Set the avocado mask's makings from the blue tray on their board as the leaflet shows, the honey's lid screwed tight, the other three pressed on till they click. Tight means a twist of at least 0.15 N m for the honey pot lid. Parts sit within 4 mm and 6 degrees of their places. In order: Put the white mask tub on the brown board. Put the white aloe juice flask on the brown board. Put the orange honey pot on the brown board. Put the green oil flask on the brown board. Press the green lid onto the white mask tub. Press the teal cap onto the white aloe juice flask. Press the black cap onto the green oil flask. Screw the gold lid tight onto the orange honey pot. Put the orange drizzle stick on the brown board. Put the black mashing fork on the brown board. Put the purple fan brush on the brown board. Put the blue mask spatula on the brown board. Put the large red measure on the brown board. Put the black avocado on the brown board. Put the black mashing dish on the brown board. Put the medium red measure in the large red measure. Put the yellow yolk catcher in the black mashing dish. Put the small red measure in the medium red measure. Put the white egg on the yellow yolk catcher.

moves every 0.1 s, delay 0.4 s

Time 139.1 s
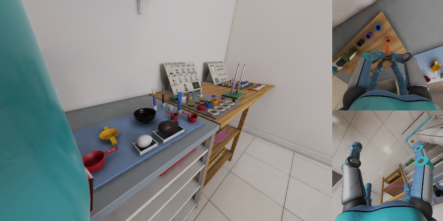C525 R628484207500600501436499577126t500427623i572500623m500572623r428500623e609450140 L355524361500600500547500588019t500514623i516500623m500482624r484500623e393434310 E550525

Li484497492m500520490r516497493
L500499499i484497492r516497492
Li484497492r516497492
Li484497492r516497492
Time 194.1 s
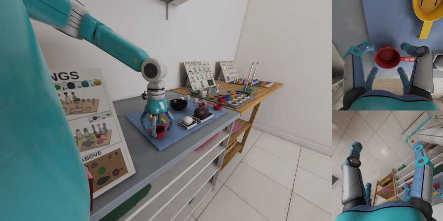C525 R628484207500600501436499577126t500427623i572500623m500572623r428500623e609450140 L492563341499600500512500599076t500545623i545500624m500456623r456500623e431472351 E550525

Lt500492500i492500500m500508500r508500500
Lt500488500i488500500m500512500r512500500
Lt500488500i488500500m500512500r512500500
Lt500489500i488500500m500511500r511500500
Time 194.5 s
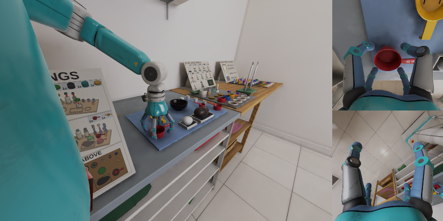C525 R628484207500600501436499577126t500427623i572500623m500572623r428500623e609450140 L492564341499600500512500599076t500545623i545500624m500456623r456500623e431473351 E550525

Lt500496499i493500498m500506499r506500499
Lt500493498i490500497m500510497r510500497
Lt500491496i486500495m500514495r514500495
Li487500496r513500496
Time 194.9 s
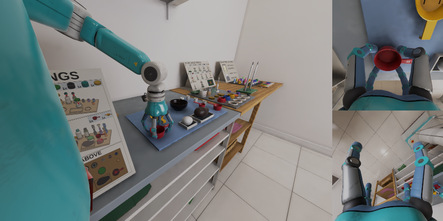C525 R628484207500600501436499577126t500427623i572500623m500572623r428500623e609450140 L492564341499600500512500599054t500533623i534500624m500466623r466500623e431473351 E550525

hold
hold
L499492500
L499481500
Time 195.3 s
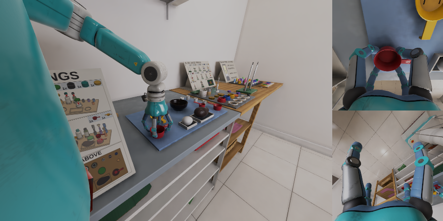C525 R628484207500600501436499577126t500427623i572500623m500572623r428500623e609450140 L492564341499600500512500599051t500532623i532500623m500468623r468500623e431473351 E550525

L498466500
L496451501500499500500e486470494
L493441502500498500500e481466490
L491436503500497500500
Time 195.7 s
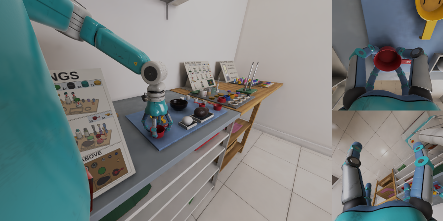C525 R628484207500600501436499577126t500427623i572500623m500572623r428500623e609450140 L492562341499600500512500599051t500532623i532500623m500468623r468500623e430471351 E550525

L487437504499497500500
L484437506500497500500
L478440508500497500500
L473442510
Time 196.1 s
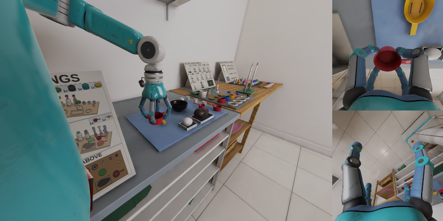C525 R628485207500600501436500577126t500427623i572500623m500572623r428500623e609451140 L490542342499600501510499599051t500532623i532500623m500468623r468500623e422459347 E550525

L467446512499498500500
L462450515500497500500
L456462517500497500500
L451480519500497501500
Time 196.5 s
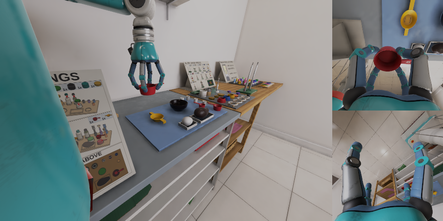C525 R628484207500600501436499577126t500427623i572500623m500572623r428500623e609450140 L482515345500600500506500600051t500532623i532500623m500468623r468500623e409450338 E550525

L449502521500497501500
L452524520500497500500e479499473
L455539518500497500500e484501479
L459544517500497500500
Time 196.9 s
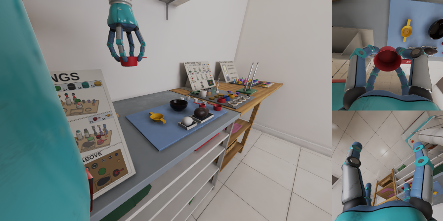C525 R628484207500600501436499577126t500427623i572500623m500572623r428500623e609450140 L465497352500600500502500600051t500532623i532500623m500468623r468500623e396446324 E550525

L460545516500497500500
L460546516501497500500
L459546516501497500500
L460545516
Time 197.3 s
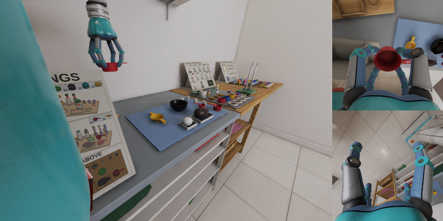C525 R628485207500600501436499577126t500427623i572500623m500572623r428500623e609450140 L445510360500600499497501600051t500532623i532500623m500468623r468500623e389446315 E550525

L461545516500498500500e504507511
L462544516500497500500
L467538514501497500500
L474528510501498501500
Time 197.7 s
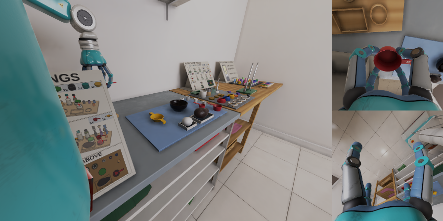C525 R628485207500600501436499577126t500427623i572500623m500572623r428500623e609450140 L427530367501600499493501600051t500532623i532500623m500468623r468500623e389445315 E550525

L483516506
L493506502
hold
hold
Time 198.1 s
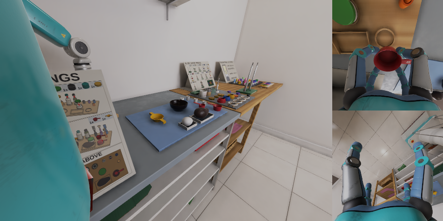C525 R628485207500600501436499577126t500427623i572500623m500572623r428500623e609450139 L412548373501600499490501599051t500532623i532500623m500468623r468500623e392449322 E550525

L500498500
L500503500500499500500
L500511499501499500500
L500516499501499500500
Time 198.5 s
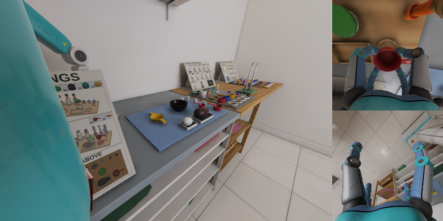C525 R628485207500600501436499577126t500427623i572500623m500572623r428500623e609450140 L409551374500600500489500599051t500532623i532500623m500468623r468500623e393449323 E550525

L501517499
L500515499500499501500
L500511499
L500506500
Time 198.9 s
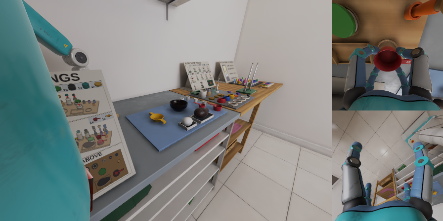C525 R628485207500600501436499577126t500427623i572500623m500572623r428500623e609450140 L409555374500600501488499599051t500532623i532500623m500468623r468500623e395450325 E550525

hold
hold
Lt500491498i488501497m499512497r513501496
Li488501497m499512497r513501496
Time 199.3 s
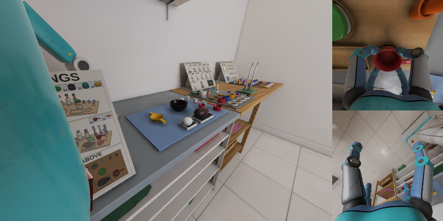C525 R628485207500600501436499577126t500427623i572500623m500572623r428500623e609450140 L410561374499600501487499599051t500532623i532500623m500468623r468500623e397452329 E550525

L500499500t500496499i494501498m500506498r507501498
Lt500500499i499500500m500501500r500500501
Lt500501500i501500500m500499500r499500500
Lt500502500i503500500m500497500r498500500
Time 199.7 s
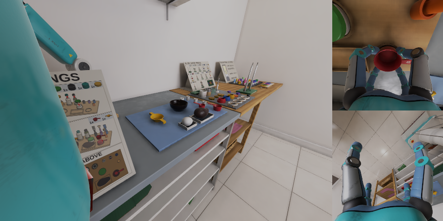C525 R628485207500600501436499577126t500427623i572500623m500572623r428500623e609450140 L410562374499600501487499599051t500532623i532500623m500468623r468500623e397452329 E550525

Lt500504500i504500500m500496500r497500499
Lt500508500i509500500m500492500r492500500
Lt500515500i516500500m500485500r484500500
hold
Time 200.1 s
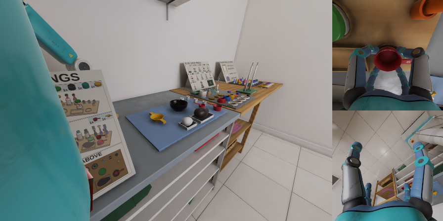C525 R628485207500600501436499577126t500427623i572500623m500572623r428500623e609450140 L410562374499600501487499599054t500534623i533500623m500466623r466500623e398452329 E550525

Li509500500r491500500
Lt500503500
Lm500498500
hold
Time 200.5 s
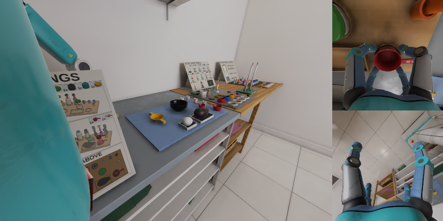C525 R628485207500600501436499577126t500427623i572500623m500572623r428500623e609450140 L410562374499600501487499599076t500545623i545500624m500456623r456500623e398452329 E550525

L499492499
L499481499
L507470500500505500500
L520464501500515500500
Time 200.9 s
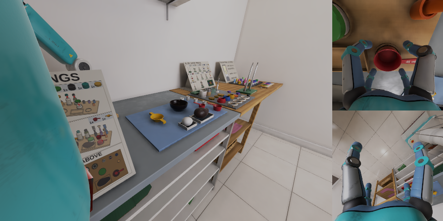C525 R628485207500600501436499577126t500427623i572500623m500572623r428500623e609450140 L410562374499600501487499599087t500550623i550500623m500450623r450500623e398452329 E550525

L536470501500522500500
L552485502500524500500
L562496502500523500500
L564500502500523500500
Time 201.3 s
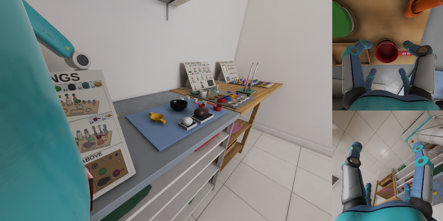C525 R628485207500600501436500577126t500427623i572500623m500572623r428500623e609450140 L413551374499600501497499600087t500550623i550500623m500450623r450500623e394449324 E550525

L564499502500524500500
L563499502500524500500
L563499502500524500500e536509528
L563499503500523500500e540508527
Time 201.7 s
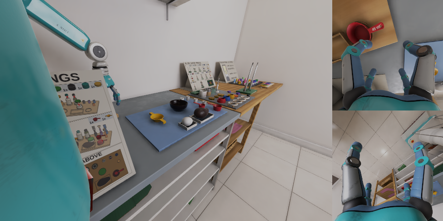C525 R628485207500600501436500577126t500427623i572500623m500572623r428500623e609450140 L438548375499600501532499595087t500550623i550500623m500450623r450500623e400451331 E550525

L564498503500523500500
L563500501500524500500
L563499502500524499500
L563499502500523499500
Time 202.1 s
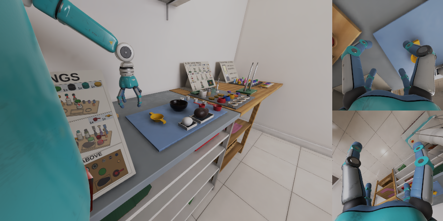C525 R628485207500600501436500577126t500427623i572500623m500572623r428500623e609450140 L465548377499600501563499578087t500550623i550500623m500450623r450500623e415455343 E550525

L563499502500523500500
L563499502500524500500
L562499502500524499500e556512504
L563499502501524499500
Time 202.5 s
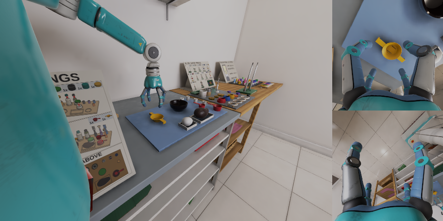C525 R628485207500600501436500577126t500427623i572500623m500572623r428500623e609450140 L493549378500600501586500551087t500550623i550500623m500450623r450500623e435461351 E550525

L562499502501523500500
L560499501500522500500
L552499501500519499500
L539499501501515499500
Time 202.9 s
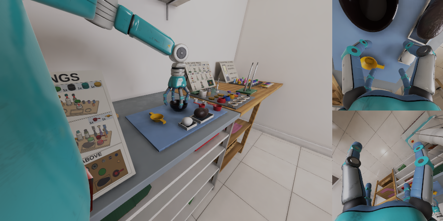C525 R628485207500600501436500577126t500427623i572500623m500572623r428500623e609450139 L520549379500600500598500517087t500550623i550500623m500450623r450500623e459466353 E550525

L524498501501510499500
L510498500
L502498500500501500500
hold
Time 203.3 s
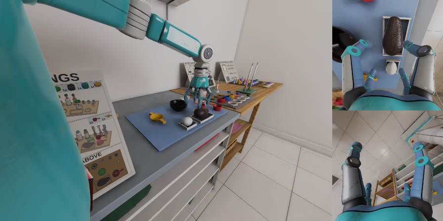C525 R628485207500600501436500577126t500427623i572500623m500572623r428500623e609450139 L543550380500600500599500489087t500550623i550500623m500450623r450500623e481474348 E550525

hold
hold
L499508501501497500500
L499518502501495501500
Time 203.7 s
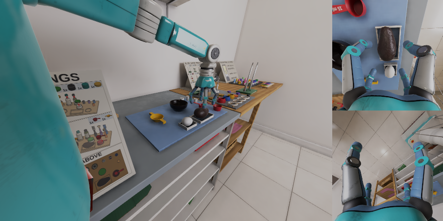C525 R628485207500600501436499577126t500427623i572500623m500572623r428500623e609450140 L546549380500600500599500485087t500550623i550500623m500450623r450500623e485475346 E550525

L499525501
L499525500500498500500
L499520500
L499513500
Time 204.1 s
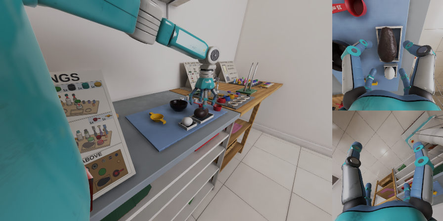C525 R628485207500600501436499577126t500427623i572500623m500572623r428500623e609450140 L545554380500600501599501489087t500550623i550500623m500450623r450500623e486478345 E550525

L500505499
L500500499
hold
hold
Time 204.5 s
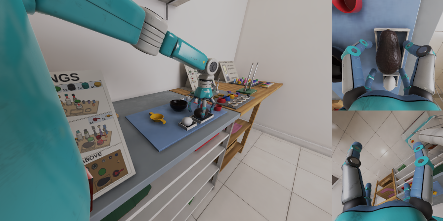C525 R628485207500600501436499577126t500427623i572500623m500572623r428500623e609450140 L545563381499600500600501490087t500550623i550500623m500450623r450500623e488484343 E550525

Lt500491500i492500500m500509500r508500500
Lt500487500i489500500m500512500r512500500
Li489500500m500512500r512500500
Lt500489500i488500500m500512500r512500500
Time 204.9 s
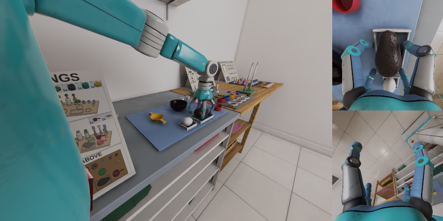C525 R628485207500600501436499577126t500427623i572500623m500572623r428500623e609450140 L545564381499600501600501490087t500550623i550500623m500450623r450500623e489485343 E550525

Lt500499500i498500500m500502500r502500500
Lt500496499i495500499m500507499r505500499
Lt500495498i493500498m500509498r507500498
Lt500491498i489500497m500512497r511500497
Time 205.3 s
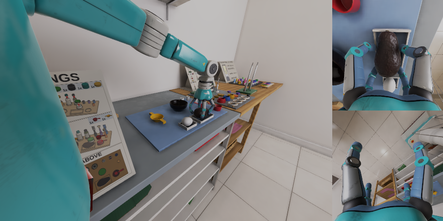C525 R628485207500600501436499577126t500427623i572500623m500572623r428500623e609450140 L545564381499600501600501490065t500539623i539500624m500460623r461500623e489485343 E550525

Li490500498r510500498
hold
L499492499m500511498
L499481499
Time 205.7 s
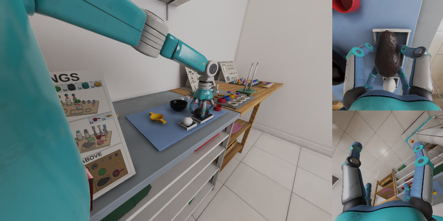C525 R628485207500600501436499577126t500427623i572500623m500572623r428500623e609450140 L545564381499600501600501490063t500538623i537500623m500462623r463500623e489485343 E550525

L492469500
L479461500500498500500
L463464499500497500500
L449477498500497500500
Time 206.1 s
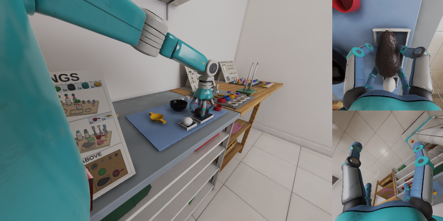C525 R628485207500600501436500577126t500427623i572500623m500572623r428500623e609450139 L545561380499600500600501490061t500537623i537500623m500463623r463500623e487482344 E550525

L440490498500497500500
L437495498e441481507
L436497497500498500500e444482502
L437496497499497500500
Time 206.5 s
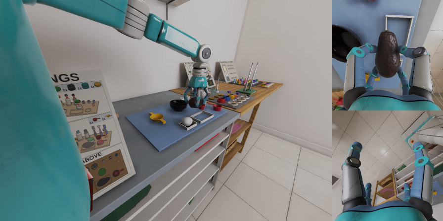C525 R628485207500600501436499577126t500427623i572500623m500572623r428500623e609450140 L531548380499600501600501494061t500537623i537500623m500463623r464500623e469470352 E550525

L437497498499497500500
L437497499500498500500
L437498498500498500500
L437497497500497500500
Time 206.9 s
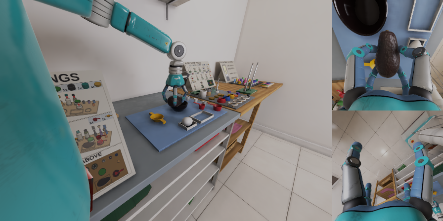C525 R628485207500600501436499577126t500427623i572500623m500572623r428500623e609450140 L504547379500600501600500498061t500537623i537500623m500463623r464500623e444462353 E550525

L437498498500497500500
L438498498500498500500
L438497498499498500500
L437497498499497501500
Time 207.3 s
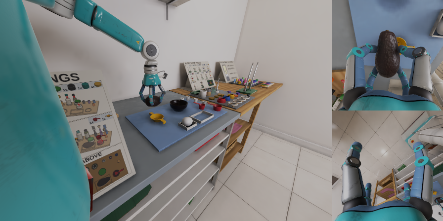C525 R628485207500600501436499577126t500427623i572500623m500572623r428500623e609450140 L477547378500600501600500502061t500537623i537500623m500463623r464500623e422458347 E550525

L438497498500497501500
L440498498500497500500
L448498498
L459497499500498500500
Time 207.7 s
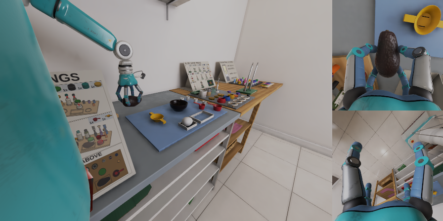C525 R628485207500600501436499577126t500427623i572500623m500572623r428500623e609450140 L450547378500600500600500505061t500537623i537500623m500463623r464500623e405453336 E550525

L475497499
L490498500
L498498500
hold
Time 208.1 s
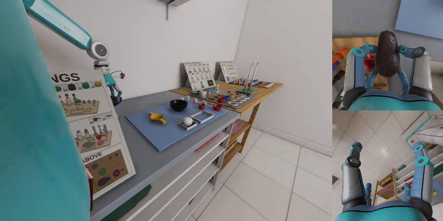C525 R628485207500600501436500577126t500427623i572500623m500572623r428500623e609450140 L428546377500600500600500509061t500537623i537500623m500463623r464500623e397450328 E550525

hold
B496500500
B485500501
B471500503
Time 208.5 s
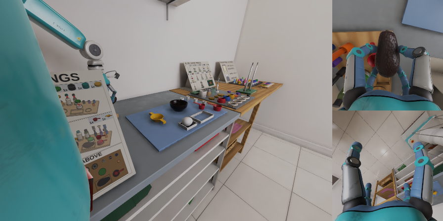C525 R628485207500600501436500577126t500427623i572500623m500572623r428500623e609450140 L425546377500600500600500509061t500537623i537500623m500463623r464500623e396449327 E550525

B458500504
B449500505
B445500507
B447500507
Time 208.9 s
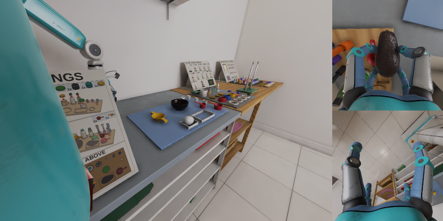C525 R628485207500600501436499577126t500427623i572500623m500572623r428500623e609450139 L425546377499600500600501509061t500537623i537500623m500463623r464500623e395449326 E550525

B455500507
B465500506
B480500504
hold
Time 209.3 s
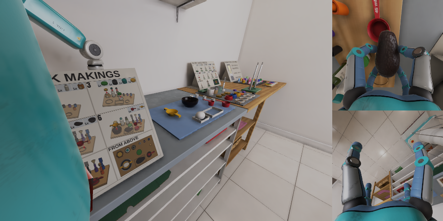C525 R628485207500600501436500577126t500427623i572500623m500572623r428500623e609450140 L426546377500600500600500509061t500537623i537500623m500463623r464500623e396449327 E550525

hold
hold
hold
hold
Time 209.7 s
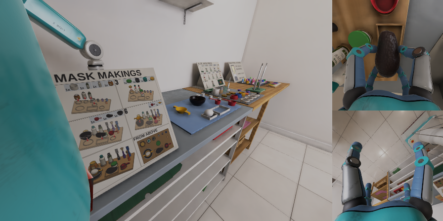C525 R628485207500600501436500577126t500427623i572500623m500572623r428500623e610450140 L426546377500600500600500509061t500537623i537500623m500463623r464500623e397449327 E550525

hold
hold
hold
L499500499
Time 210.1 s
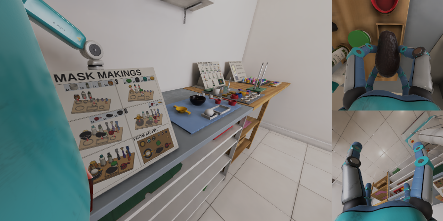C525 R628485207500600501436500577126t500427623i572500623m500572623r428500623e610450140 L426546377500600500600500509061t500537623i537500623m500463623r464500623e397449327 E550525

L501509499
R500499500 L503519500501500500500
L502524500i492501498r508501498
L501523499i492501498r508501498
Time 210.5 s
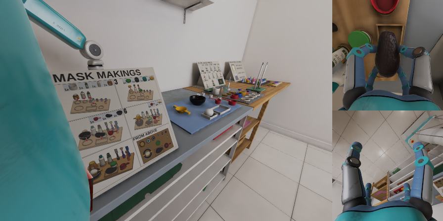C525 R628485207500600501436499577126t500427623i572500623m500572623r428500623e609450140 L426547377500600500600500509061t500537623i537500623m500463623r464500623e397449327 E550525

L500518499i492501498r508501498
L500512500i492501499r508501499
hold
L500500499i492501499r508501499
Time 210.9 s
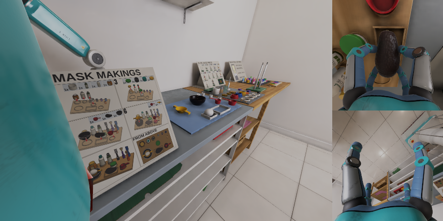C525 R628485207500600501436499577126t500427623i572500623m500572623r428500623e609450140 L426557377500600501600500509061t500537623i537500623m500463623r464500623e400452332 E550525

Li492501498r508501498
Li492501498r508501498
Li492501498r508501498
Li492501498r508501498
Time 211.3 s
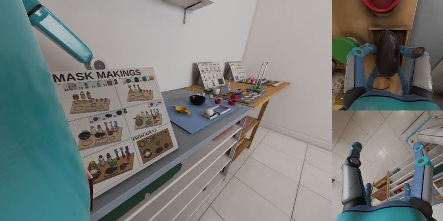C525 R628485207500600501436499577126t500427623i572500623m500572623r428500623e609450140 L427560377500600501600500509061t500537623i537500623m500463623r464500623e402454333 E550525

Lt500496499i496501499m500505499r504501499
Lt500501500i500500501m500501500r500500501
Lt500502500i501500500m500498500r499500500
Lt500503500i503500500m500497500r497500500
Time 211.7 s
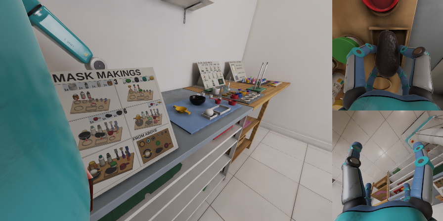C525 R628485207500600501436500577126t500427623i572500623m500572623r428500623e609450140 L427560377500600501600500509061t500537623i537500623m500463623r464500623e402454333 E550525

Lt500503500i504500500m500496500r496500500
Lt500507500i508500500m500492500r491500500
Lt500515500i515500500m500485500r484500500
Lt500522500i521500500m500479500r478500500
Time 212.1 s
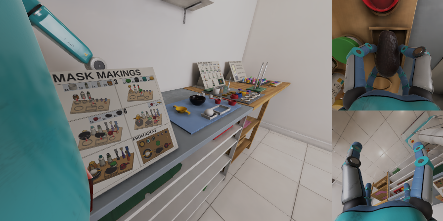C525 R628485207500600501436499577126t500427623i572500623m500572623r428500623e609450140 L427560377500600501600500509066t500539623i539500623m500460623r462500623e402454333 E550525

Lt500526500i526500500m500474500r474500500
Lt500518500m500482500
hold
hold
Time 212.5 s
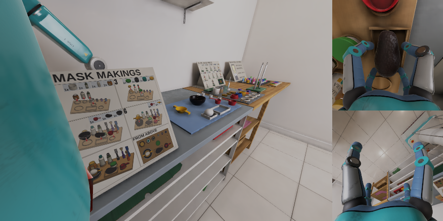C525 R628485207500600501436499577126t500427623i572500623m500572623r428500623e609450140 L427560377500600501600500509095t500554623i553500624m500446623r447500624e402454333 E550525

hold
hold
L500492500
L499481500
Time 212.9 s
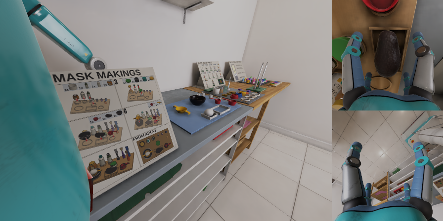C525 R628485207500600501436499577126t500427623i572500623m500572623r428500623e609450140 L427560377500600501600500509126t500572623i572500623m500428623r428500623e402454333 E550525

L503466500
L510453502
L524453506
L543465511500499500500
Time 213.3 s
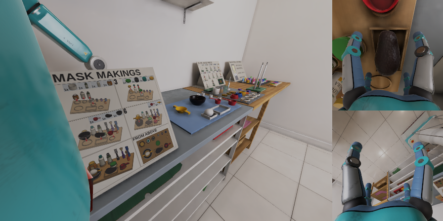C525 R628485207500600501436500577126t500427623i572500623m500572623r428500623e609450140 L426557377500600501600500509126t500572623i572500623m500428623r428500623e400452332 E550525

L556475514
L560478515
L560478515
L559479515500499500500
